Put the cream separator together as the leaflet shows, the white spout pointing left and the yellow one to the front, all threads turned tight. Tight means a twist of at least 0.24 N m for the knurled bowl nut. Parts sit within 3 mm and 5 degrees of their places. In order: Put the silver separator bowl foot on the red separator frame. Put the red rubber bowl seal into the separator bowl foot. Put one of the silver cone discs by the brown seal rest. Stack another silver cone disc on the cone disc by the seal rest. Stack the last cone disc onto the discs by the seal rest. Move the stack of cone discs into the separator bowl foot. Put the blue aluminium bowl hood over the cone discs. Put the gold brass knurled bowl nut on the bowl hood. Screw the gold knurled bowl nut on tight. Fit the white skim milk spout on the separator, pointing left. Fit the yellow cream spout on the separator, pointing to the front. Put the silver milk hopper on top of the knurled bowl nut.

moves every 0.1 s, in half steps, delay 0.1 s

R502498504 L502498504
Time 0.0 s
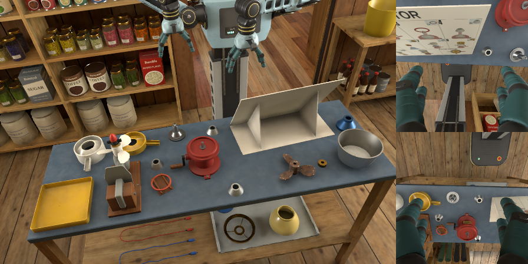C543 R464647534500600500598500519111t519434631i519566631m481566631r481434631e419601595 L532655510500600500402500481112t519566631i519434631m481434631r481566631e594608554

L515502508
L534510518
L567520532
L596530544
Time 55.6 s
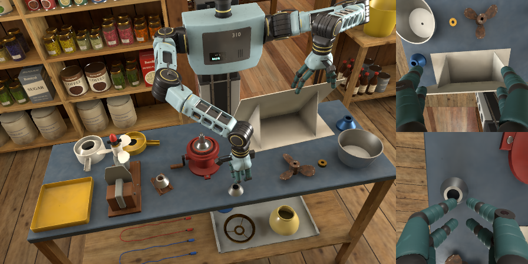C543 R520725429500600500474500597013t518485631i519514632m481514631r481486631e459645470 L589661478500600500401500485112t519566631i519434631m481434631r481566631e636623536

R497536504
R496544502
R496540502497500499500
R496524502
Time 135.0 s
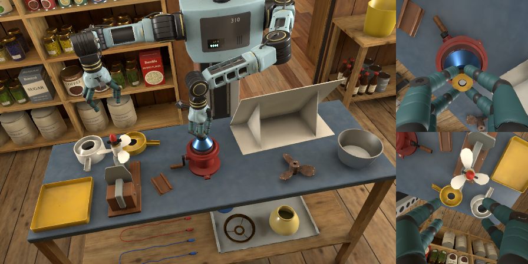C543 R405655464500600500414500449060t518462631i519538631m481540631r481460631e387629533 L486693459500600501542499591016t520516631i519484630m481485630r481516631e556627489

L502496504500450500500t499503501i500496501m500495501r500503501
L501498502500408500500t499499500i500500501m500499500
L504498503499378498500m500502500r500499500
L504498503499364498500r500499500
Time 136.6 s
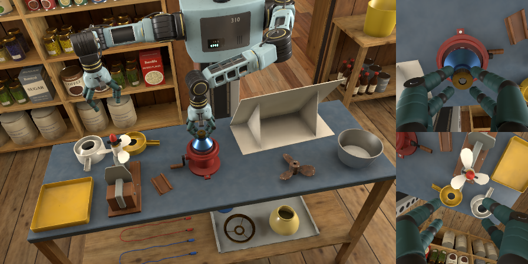C543 R405655464500600500414500449060t518462631i519538631m481540631r481460631e387629533 L486693459500600502400500493024t518520631i519480632m481480631r481520631e556626489

L499502498
Lt500495500i500506500r500495500
Lt500495500i500506500m500505500r500495500
Lt500495500i500506500m500505500r500495500
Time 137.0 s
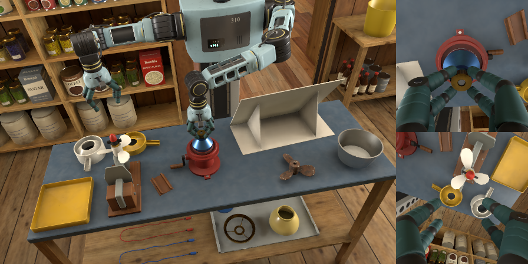C543 R405655464500600500414500449060t518462631i519538631m481540631r481460631e387629533 L486693459500600502400500493014t518515631i519485632m481484631r481516631e555626489

L502498504498504501500t500495500i500506500m500500501r500495500
L502498504498518501500t501500500i500501499m500499500r500495500
L502498504498532501500t500497499i500506497m500505498r500495498
L502500504500542500500t500494497i500512494m500512495r500490495
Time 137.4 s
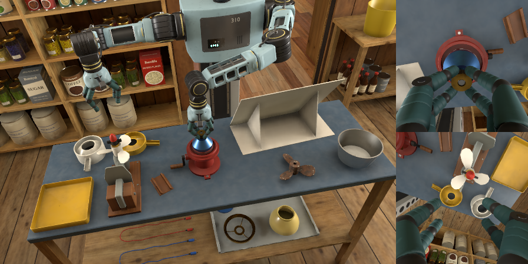C543 R405655464500600500414500449060t518462631i519538631m481540631r481460631e387629533 L486693459500600501400500502008t519512631i519487632m481485631r481512632e556626489

L502500504500546500500t500490495i500518491m500518492r500484492
L502498504500548500500i500518492
L502498504500548500500
L501496502501546502500m500513494
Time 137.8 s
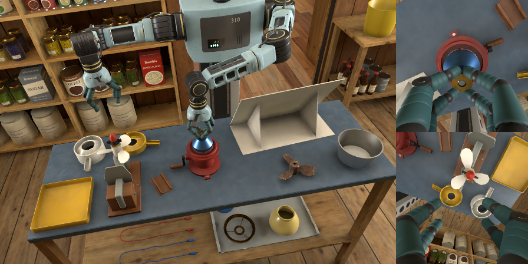C543 R405655464500600500414500449060t518462631i519538631m481540631r481460631e387629533 L486693459500600501404500529000t520508629i519491630m481491629r481510630e555626489

L499496503501546502500
L499496503499546503500i500515493
L499496503498546501500
L499496503498538501500
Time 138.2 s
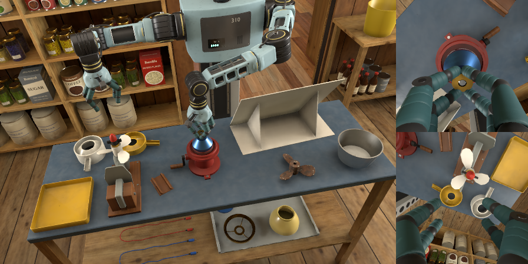C543 R405655464500600500414500449060t518462631i519538631m481540631r481460631e387629533 L486693459500600501415499553000t520506628i519491630m481493629r481510630e556627489

L499496503500528500500
L499496503500522500500
L499496503500518500500
L499496503501518502500
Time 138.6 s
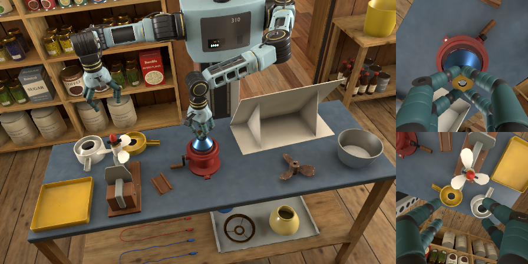C543 R405655464500600500414500449060t518462631i519538631m481540631r481460631e387629533 L487693459500600501424500565000t521506628i519490631m481494629r481510630e556627489

L499496503501518502500
L499496503501518502500
L497496504500516500500
L497496504500516500500
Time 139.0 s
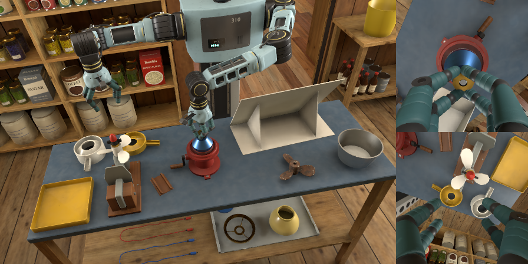C543 R405655464500600500414500449060t518462631i519538631m481540631r481460631e387629533 L487693459500600502429499571000t521505628i519490631m481496628r481510630e556627489

L497496504500516500500
L497496504500518500500
L497496504501518502500
L502498504500498500500
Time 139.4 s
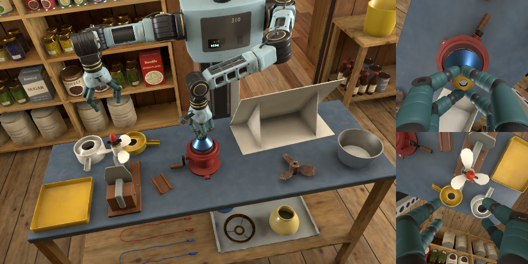C543 R405655464500600500414500449060t518462631i519538631m481540631r481460631e387629533 L487693458501600501436499577000t521504627i519490631m481497627r481509630e556627489

hold
hold
hold
hold
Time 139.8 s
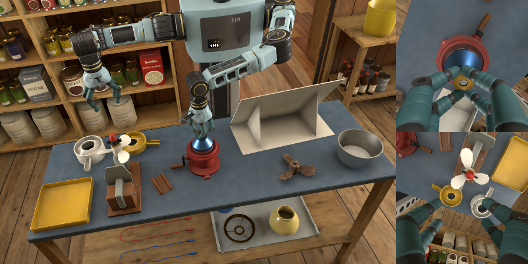C543 R405655464500600500414500449060t518462631i519538631m481540631r481460631e387629533 L487693458500600501434499575000t521504627i519490630m481498627r481509630e556627489

L499498503
Rt500492501i500508501m500507501r500493501
Rt500474498i500526498m500525498r500475498
Rt500459491i500544490m500543490r500458490
Rt500455484i500545485m500544485r500456485
Rt500469485i500536482m500535482r500465482
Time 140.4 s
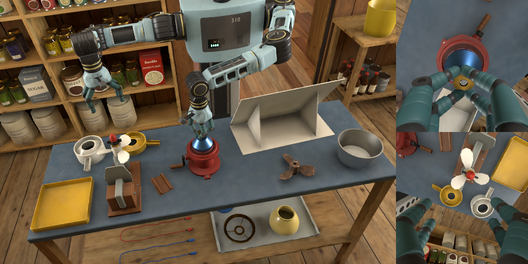C543 R405655464500600500414500449102t518439630i519558631m481559631r481441630e387629533 L487694458500600501434499575000t521504627i519491630m481497627r481509630e556627489

Rt500482488
Rr500490492 Lr500488494
Lm500504497r500489494
R499500503t500504503i500495504m500495504r500506504 Lt499498499m500503497
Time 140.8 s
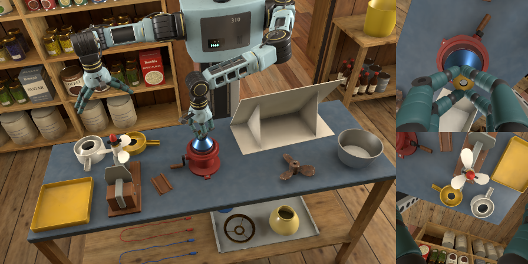C543 R405655464500600500414500449111t518407614i519593614m481593614r481409616e387629533 L487694458500600501434499575000t521504627i519490630m481497627r481509630e556627489

R489516508t500513508i500487508m500487508r500513508 Lt499501500i500510495m500499499r500494496
R474536514i500487509m500487509 Lt499509502i500499499m500489502r500504500
R452566521t500511506i500489507m500489507r500505503 Lt499515504i500490501m500481504r500512502
R434590529t500504502i500496502m500496502r500504503 Lt499516504i500488501m500480504r500513502
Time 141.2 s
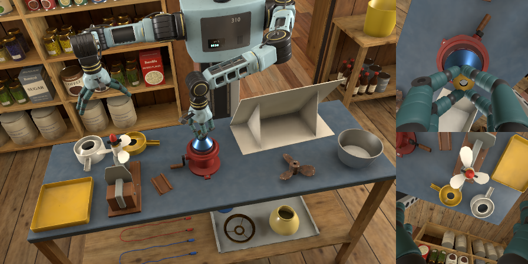C543 R403657465500600500414500449111t518416620i519584620m481584620r481417621e387630535 L487694458500600501434499575000t522506628i519490630m481496627r481510629e556627489

R419608534t500503502i500498501m500498501r500503502e504532563 Lt498515503i500488501m500482504r500513502
R414616539t500501500i500496502m500496502r500502501e507530564 L502496504t497507500i500494500m500493501r500507500
R412620540t500505502i500490505m500490505r500507503e509526554 L506476503t498501500i500498500m500499500r500502500
R411622541t500501501i500497502m500497502r500504502e508518545 L511450503i500501500r500499500
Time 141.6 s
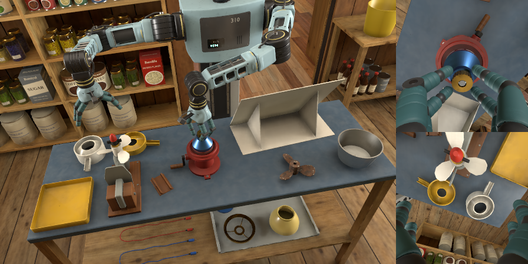C543 R388677471501600501414501449111t518421623i519579623m481578623r481421623e388636547 L486693459501600501434499575030t519523631i519478631m481476631r481523631e556626489

R410624539t500504502i500493503m500493503r500509504e507514535 L534424509t500498500
R408622540t500507503i500489504m500489504r500513506e505510522 L562406514m500502500r500498500
R414616539t500499500i500504498m500504498r500497499e504510512 L595402522
R421606535e502508499 L619404527
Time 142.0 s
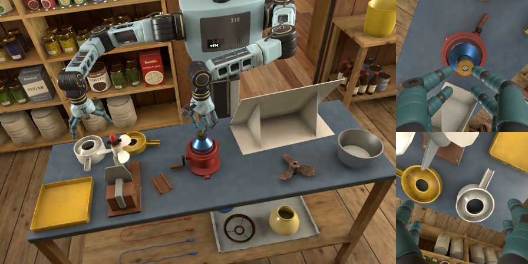C543 R375696476501600501414501448111t518426625i519572627m481571627r481429627e389637551 L491683459500600501434499575027t519522631i519479631m481478631r481522631e562621488

R438584528 L634412531
R455560522497502504500 L642420533502500499500
R474534514 L648440535
Rr500499499 L655460535
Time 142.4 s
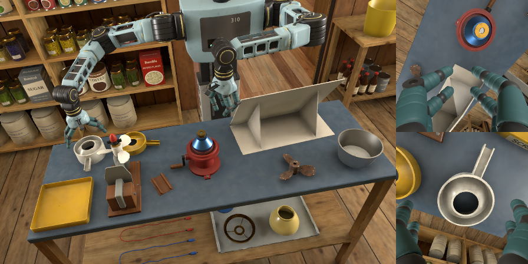C543 R362713481500600501414501449111t518422624i519578624m481578624r481423624e389638550 L515666464499600500434500575026t519521631i519479631m481479631r481521631e591612491

L658478538
L662488536501500497500
R501498502 L662492536
L660494537
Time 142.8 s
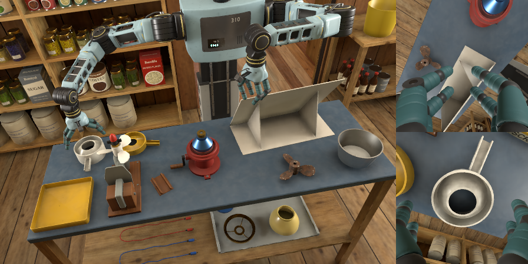C543 R361714482500600500414500449111t518422624i519578624m481578624r481422624e389638550 L538662469499600500434500576026t519521631i519479631m481479631r481521631e609612499

L653496536e600512603
L640496534e584512603
L614496527e562510587
L584498521502500499500
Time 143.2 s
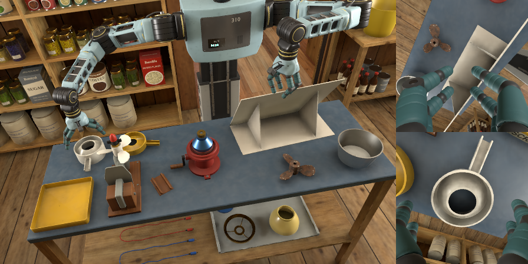C543 R361714482500600500414500449111t518422624i519578624m481578624r481422624e389638550 L564661474499600499434500576026t519521631i519479631m481479631r481521631e628614516

L550500514
L524500507
hold
hold
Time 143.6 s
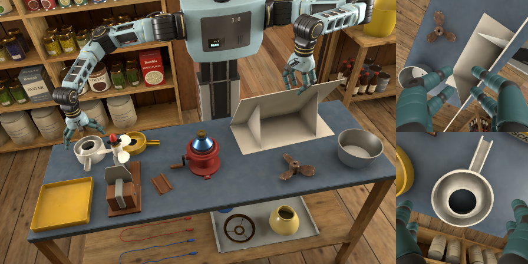C543 R361714482500600500414500449111t518422624i519578624m481578624r481422624e389638550 L575661476499600500435500576026t519521631i519479631m481479631r481521631e633616525

hold
hold
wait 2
R504498503
hold
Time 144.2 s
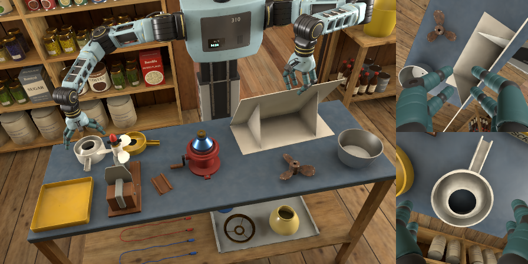C543 R361714482499600500414500449111t518422624i519578624m481578624r481422624e389638550 L575661476500600500434500576026t519521631i519479631m481479631r481521631e633616525

hold
hold
R501514502
R501530502
R500544500
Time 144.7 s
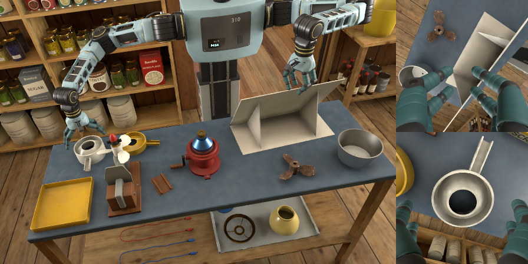C543 R362715482500600500414500449111t518422624i519578624m481578624r481422624e389638550 L575661476500600500434500576026t519521631i519479631m481479631r481521631e633616525

R500548500e499506480
R501542502e498502483
R501532502e497500481
R502518504
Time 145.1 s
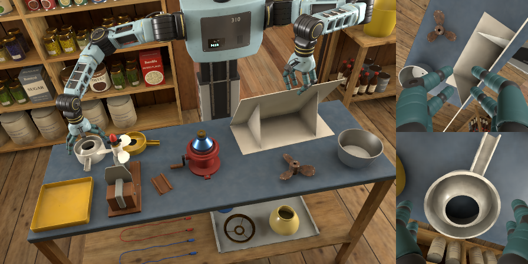C543 R361723481500600500414500449111t518422624i519578624m481578624r481422624e389639547 L575661476500600500434500576026t519521631i519479631m481479631r481521631e633616525

hold
hold
hold
hold
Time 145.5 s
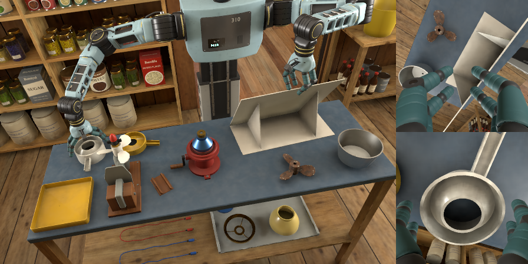C543 R361725482500600500414500449111t518422624i519578624m481578624r481422624e389638546 L575661476500600500434500576026t519521631i519479631m481479631r481521631e633616525

Rt500505503i500494503m500494503r500504503
hold
R501498502t500505503i500495503m500495503r500504503
Rt500504503i500497502m500497502r500505503
Rt500504503i500498502m500498502r500505503
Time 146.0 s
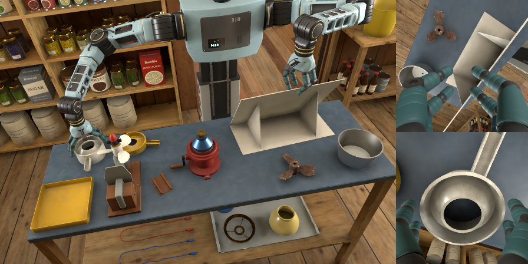C543 R361725482500600500414500449111t518427627i519573627m481573627r481426626e389638546 L575661476500600500434500576026t519521631i519479631m481479631r481521631e633616525

Rt500504503i500497502m500497502r500505503
Rt500506503i500496503m500496503r500505503
Rt500507502i500495503m500495503r500505503
Rt500507501i500495503m500495503r500505502
